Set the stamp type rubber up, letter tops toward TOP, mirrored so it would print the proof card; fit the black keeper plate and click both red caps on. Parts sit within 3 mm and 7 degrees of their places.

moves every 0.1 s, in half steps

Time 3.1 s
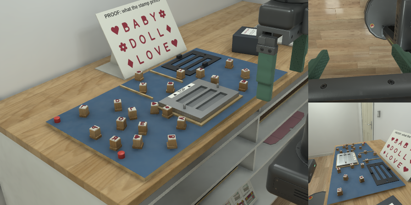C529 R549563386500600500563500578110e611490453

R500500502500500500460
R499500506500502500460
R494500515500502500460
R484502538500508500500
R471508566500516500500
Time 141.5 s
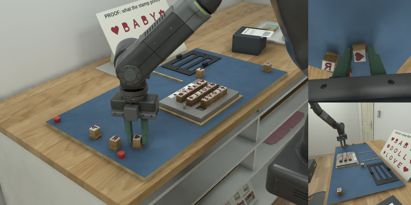C529 R486638459500600500598500480028e544509444

hold
hold
hold
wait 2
R502494502
R502472502
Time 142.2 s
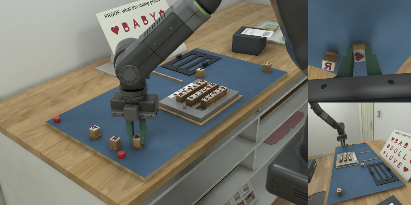C529 R486638459500600500598500480019e544509444

R504448502
R511434507500504500500
R522436518500508500500
R549450541500516500500
R575466562500524500500
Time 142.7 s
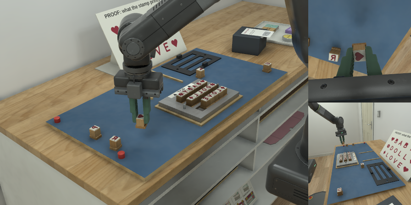C529 R491624463500600500597500474019e557502446

R595484578500530500500
R602496587500534500500
R605504589500536500500
R605508589502534498500
R598512584502532498500
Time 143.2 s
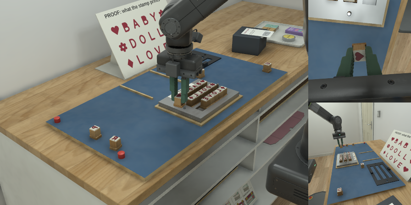C529 R517623486500600499584500446019e572496455

R587512573502528500500
R560508550502520500500
R531502527502512498500
R511500511
hold
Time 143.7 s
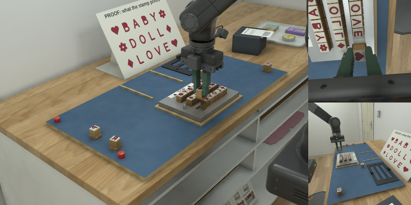C529 R531624497501600500574500433019e576495459

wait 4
R500500498
hold
hold
R502500500
hold
R502502500
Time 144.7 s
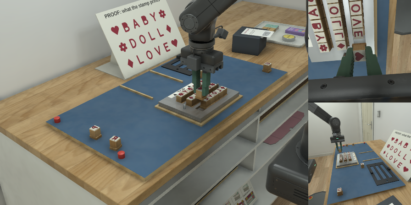C529 R531625497501600500575500433019e576495459

R500510500
R500522500500500502500
R502530500
R502530500
R502528500
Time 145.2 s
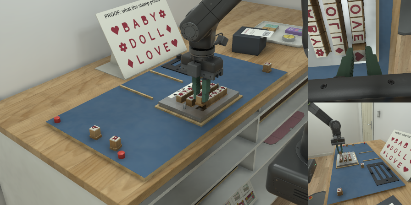C529 R531631497500600500575500433019e571497461

R504524502
R504520502
R502516502
R502510500
hold
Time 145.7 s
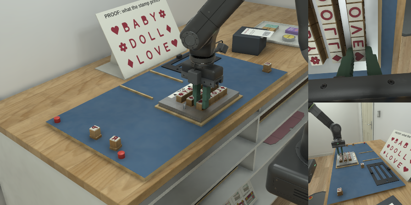C529 R531635497500600500575500433019e567498463

hold
R502502498500500500510
R502502498500500500509
hold
hold
R500500500
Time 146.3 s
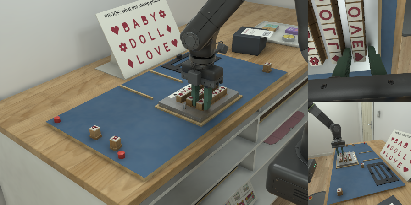C529 R531636497500600500575500433028e567499463

hold
R502486500
R502466500
R503450506500496500500
R502444514500492500500
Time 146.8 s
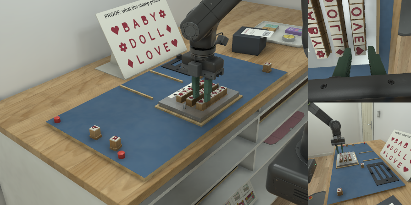C529 R531628498500600500576500435028e572496461

R506452540500478500500
R513466577500460500500
R516480609500444500500
R518492625500436498500
R521500631500432498500
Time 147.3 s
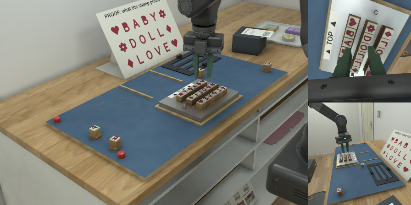C529 R534622519500600500595500468028e575497469

R521502634500430500500
R521500634502428500500
R521500633502428500500
R519504633502428500500
R519510635502430500500
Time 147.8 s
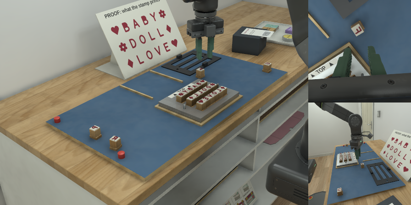C529 R540622559500600499592500539028e571506490

R520512629502432500500
R519512617502438500500
R514508589502452500500
R508504553502470500500
R503500524502484500500
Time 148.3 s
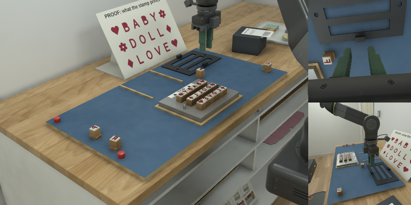C529 R544625583500600500567500574028e569517508

hold
hold
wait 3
R500498496
hold
hold
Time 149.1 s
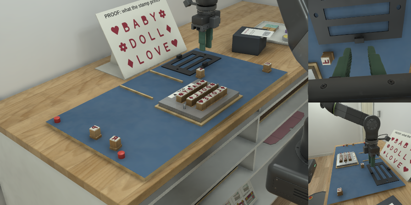C529 R543625583500600500567500575028e569518508

hold
R500532496500500500505
R500564496
R500570496
R500552498
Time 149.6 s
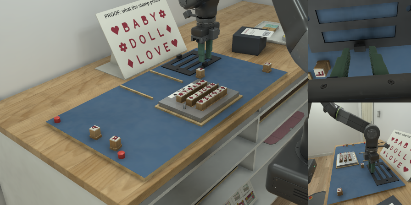C529 R543637583500600500567500575033e567522512

R502536498
R502522498
hold
R500500498
R500498498
hold
R500498498500500502467
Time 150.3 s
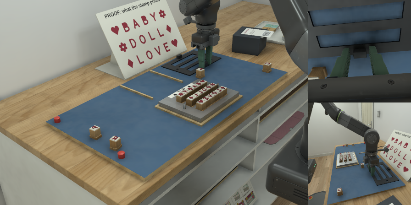C529 R543641583500600500567500575033e565524514

hold
R502498498500500500500
hold
hold
hold
R500494498
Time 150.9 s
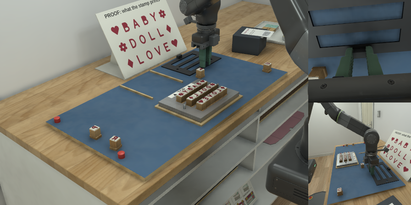C529 R543641583500600500567500575021e566524514

R500472498
R500446498
R502432496
R502432496
R501448490
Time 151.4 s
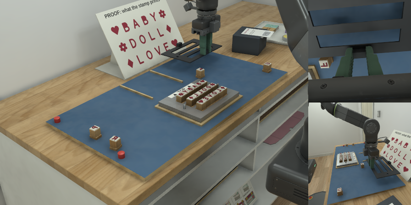C529 R543627583500600500567500575021e568519509

R500464478
R500482450
R502492423
R502496405
R502498395
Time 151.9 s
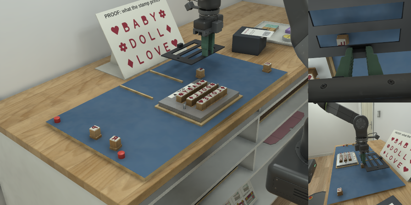C529 R544624565500600500567500575021e571510498

R502498391
R502498391
R502498393
R504498393
R504498393
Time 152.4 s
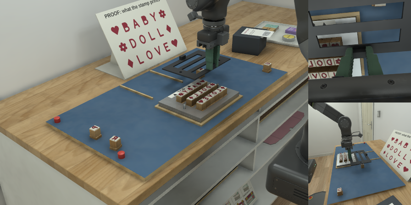C529 R544624537500600500567500575021e575500481

R504500393
R502504393
R502508393
R503510401
R504510413
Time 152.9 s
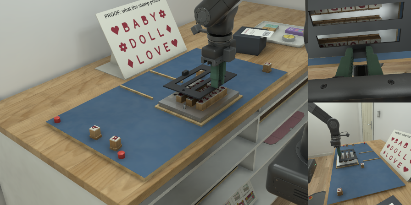C529 R545626509500600500567500575021e579495465

R502506441
R500502468
R501500488
hold
hold
hold
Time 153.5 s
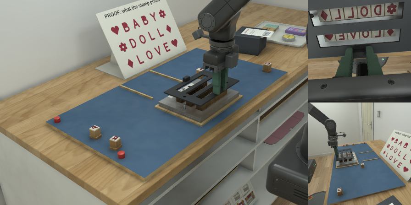C529 R545627503500600500567500575021e581494461

hold
hold
R500500502
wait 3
R502508500
R502518500
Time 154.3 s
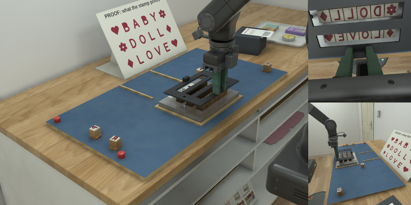C529 R545628503500600500566500575021e580494462

R500518500
R500514500
R500512500
R500510500
R502510500
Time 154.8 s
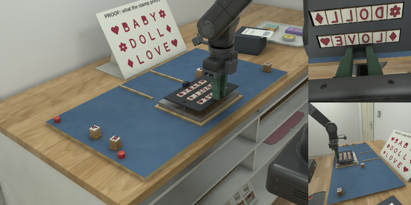C529 R545632504500600500567500575021e576496464

R502512498
R502512498
R500512500
R500510500
R502508500
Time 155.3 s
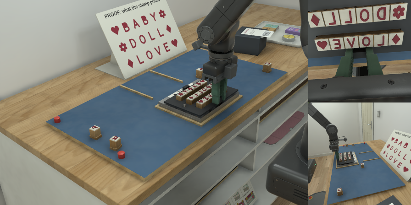C529 R545635504500600500566500575021e573497466

R502504500
hold
hold
R500500498500500498510
R500500498500500498507
hold
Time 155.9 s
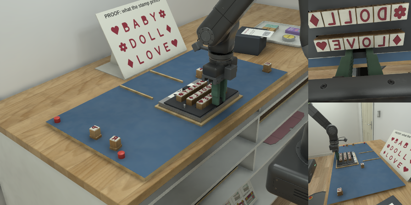C529 R545636504500600500567500575021e572497467

hold
R502496500
R502480500
R502462500
R500452498
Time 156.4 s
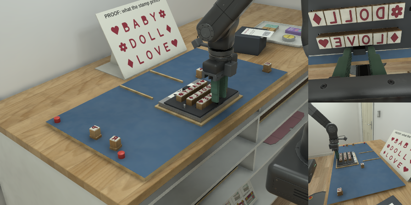C529 R545632504501600500566500575028e576496465

R495452494500502500500
R480462482500510500500
R460476464500520500500
R433488443500530500500
R412496429500538500500
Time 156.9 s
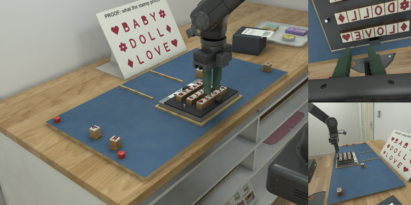C529 R536624496500600500576500565028e580494458

R405500422500542500500
R403500420500542502500
R402500418498542502500
R402500418498544502500
R402500418498544502500
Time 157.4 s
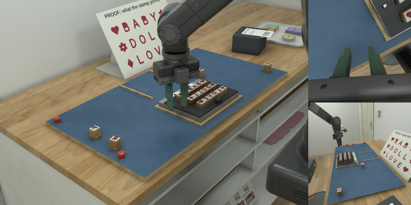C529 R510624475501600500595499531028e568497451

R402502418498544502500
R403506420498544500500
R403510420500542500500
R409512426500540502500
R422510434498536502500
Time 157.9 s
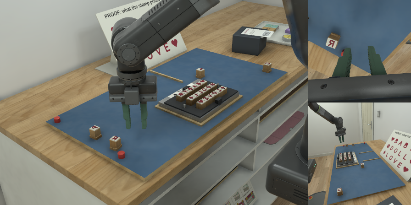C529 R484626454501600501600499492028e551504442

R447506458498524502500
R472504479498512502500
R491500491500506502500
hold
hold
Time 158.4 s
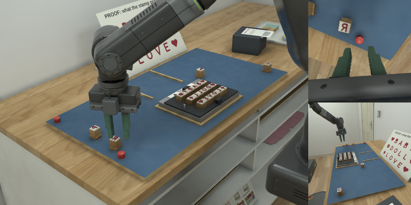C529 R476627447500600501598500479028e546508439

hold
hold
hold
R502498502
R502498504
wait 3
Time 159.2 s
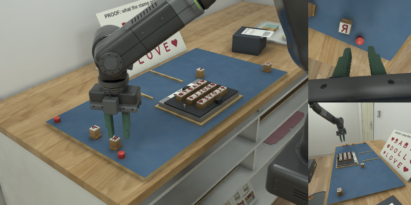C529 R476627448500600500598500480028e546508439

R504522502
R504544502
R502556502
R500552502498500500500
R502542502
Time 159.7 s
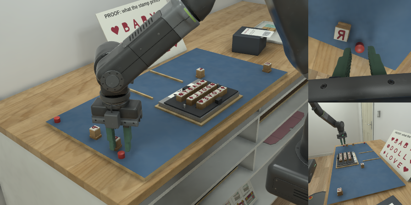C529 R476637448500600500598500480028e540512439

R504528502
R504512500
hold
hold
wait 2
R502500500500500500472
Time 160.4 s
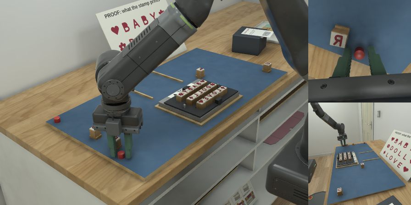C529 R476641448500600500598500480028e538514438

hold
hold
hold
R502498502
hold
R502484500
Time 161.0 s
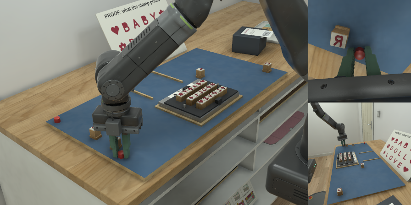C529 R476641448500600500598500480017e538514438

R502460500
R502442502
R504434502
R513444513500504500500
R530458533500510500500
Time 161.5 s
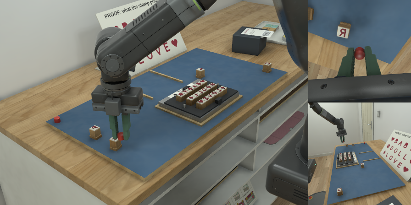C529 R477628449500600500598500479017e546508440

R553476560500518500500
R574488584500524500500
R585498597500528500500
R590500603502530500500
R592504602502532498500
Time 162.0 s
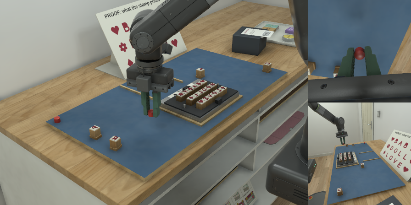C529 R496626471499600499591500458017e558501450

R592508604502532498500
R586510601502530500500
R581510592502528500500
R564508571502522500500
R539506544502512500500
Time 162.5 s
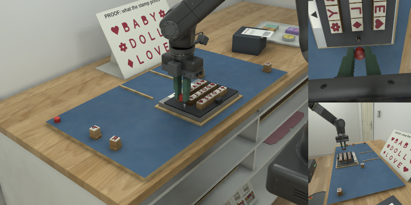C529 R518628496500600500576500435017e566498460

R518502520500506500500
hold
hold
R500500500
hold
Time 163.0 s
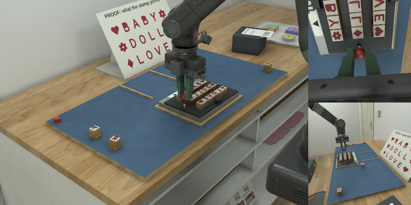C529 R519628498500600500575500433017e566499462

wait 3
R500498498
hold
hold
R502500500
R502502500
R502510500
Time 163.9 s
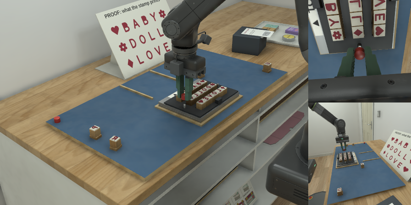C529 R519629498500600500575500433017e566499462

R502516498
R502518498502500500500
R500516500
R500512500
R502510500
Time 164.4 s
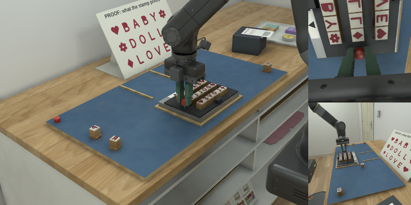C529 R519633498500600500575500433017e562500463

R502508500
R502508500
R502508500
R502508500
R502506500
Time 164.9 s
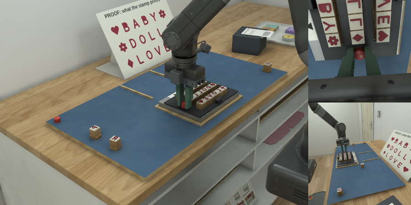C529 R519635498500600500575500433017e561501464

hold
hold
R502506500
R502510500
R502512500
R502514500
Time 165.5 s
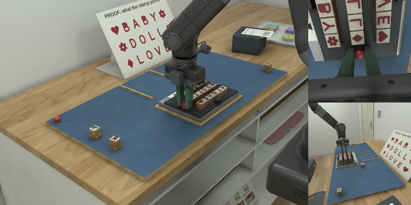C529 R519636498500600500575501433017e560501464

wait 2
R502508500
R502502500
R502498500
R502496500
R502494500
hold
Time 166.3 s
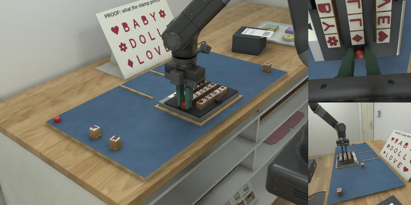C529 R519636498500600500575500433017e561501464

hold
R502494500500500500511
hold
hold
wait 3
R502490498
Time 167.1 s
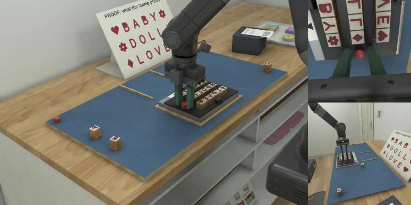C529 R519635498500600500575500433028e561501464

R502474498
R500460500
R498454500
R484460498
R459472496
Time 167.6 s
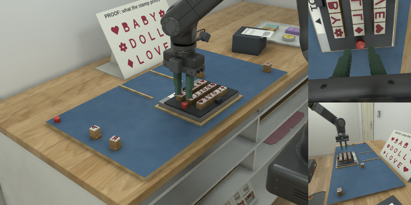C529 R518626498500600500575500433028e567498461

R427484496
R395494494
R374500492
R368500491
R368500491
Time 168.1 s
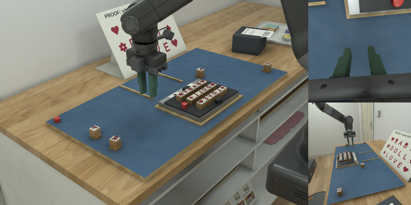C529 R490624496501600500575500433028e551506461

R368498491
R368500491
R370500492
R370504492
R368506493
